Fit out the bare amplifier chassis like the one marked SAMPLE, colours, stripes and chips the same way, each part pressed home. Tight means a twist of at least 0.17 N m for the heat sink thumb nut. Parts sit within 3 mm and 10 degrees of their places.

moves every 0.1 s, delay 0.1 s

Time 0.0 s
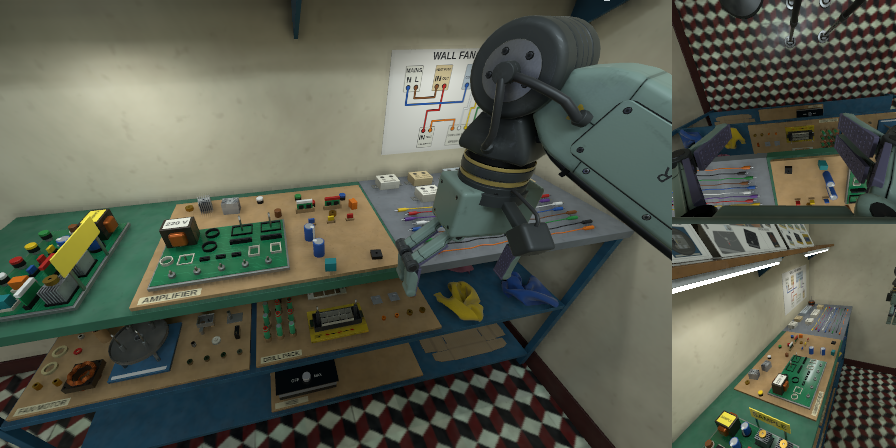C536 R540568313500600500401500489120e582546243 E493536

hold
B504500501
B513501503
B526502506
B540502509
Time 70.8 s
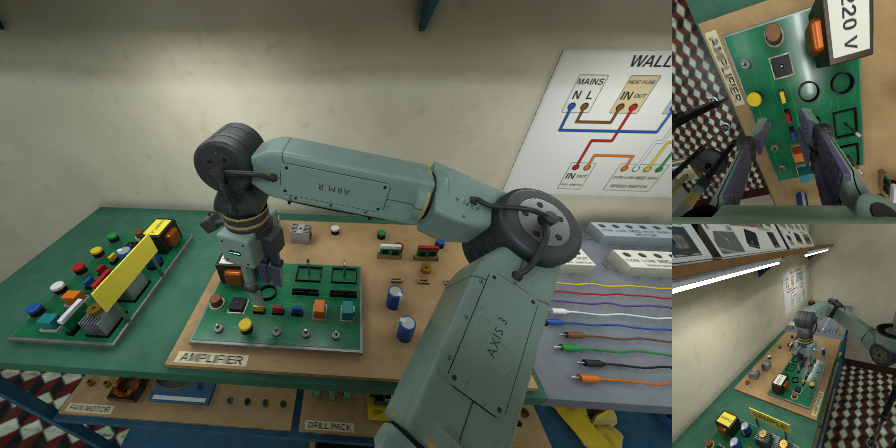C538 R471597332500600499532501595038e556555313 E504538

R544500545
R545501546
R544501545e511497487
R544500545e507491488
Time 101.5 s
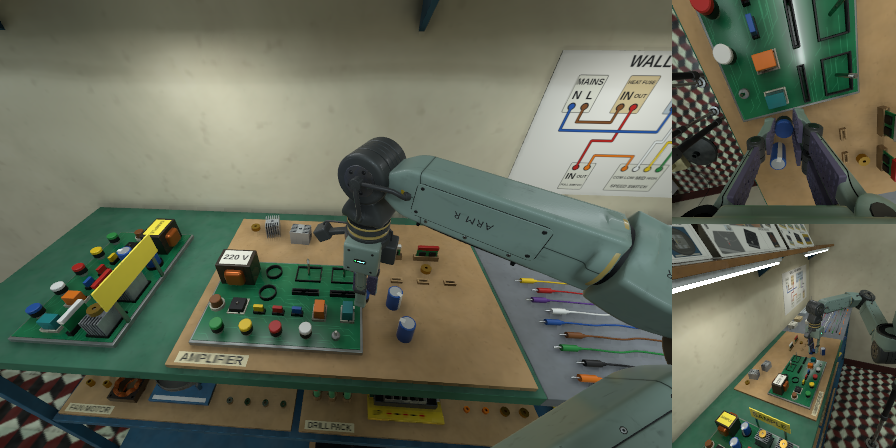C538 R511601328501600501532499595021e582549273 E504538

R471510472
R483513485
R493514494
R498509499
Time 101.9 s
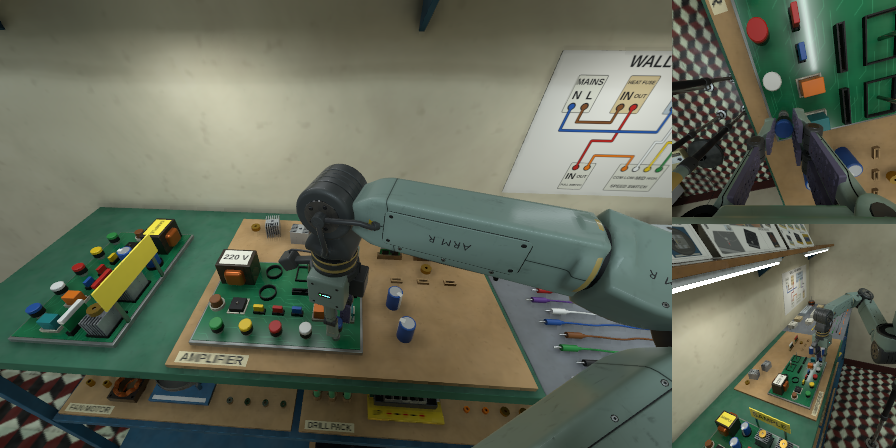C538 R500606317500600500532500595021e580547275 E504538

hold
hold
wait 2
R501500501
R501501501
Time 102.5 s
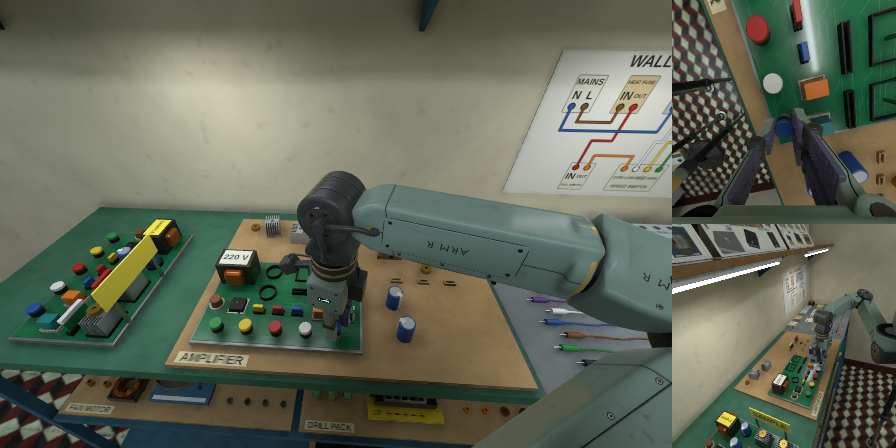C538 R500607317500600500532500595021e581548276 E504538

R501503501
R500505500
R500506500
R500507500
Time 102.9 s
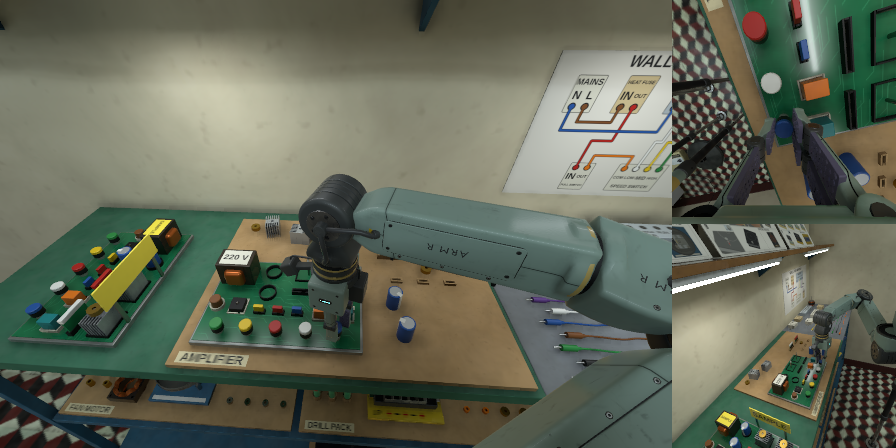C538 R500609318500600500532500595021e581548276 E504538

R500507500
R500507500
R500508500
R500509500
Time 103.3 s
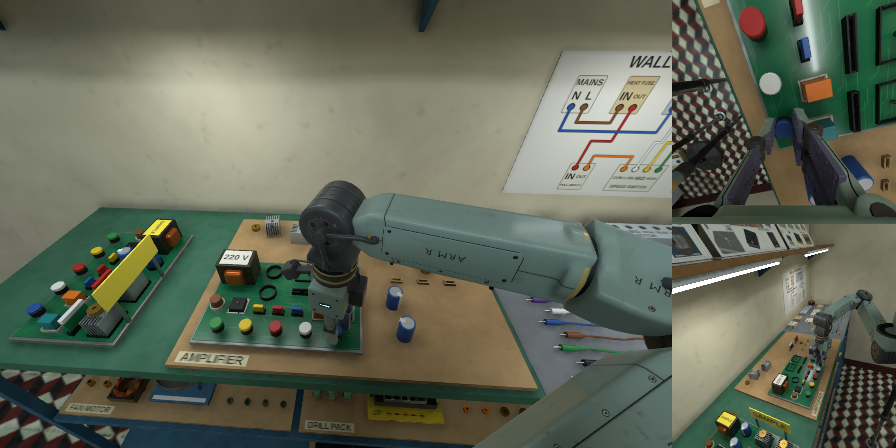C538 R500611318500600500532500595021e581549277 E504538

R500510500
hold
R500511500
R500510500
R500505500
R500500500
R500498500
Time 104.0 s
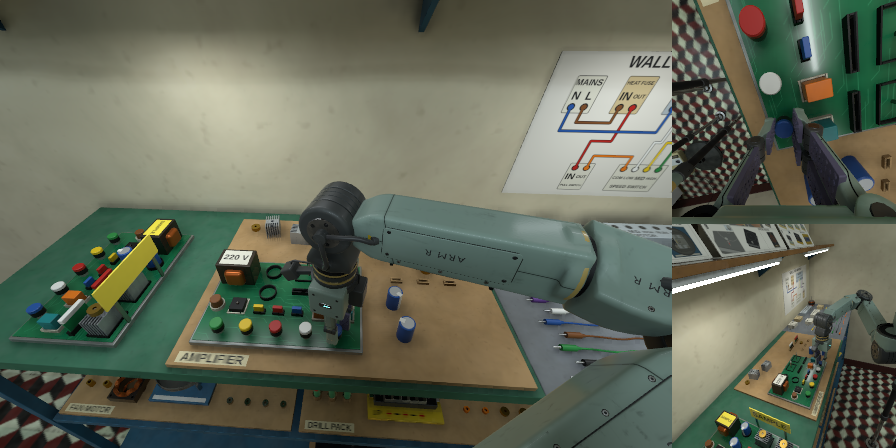C538 R500611318500600500532500595021e581549277 E504538

hold
hold
R500498500500500500510
hold
hold
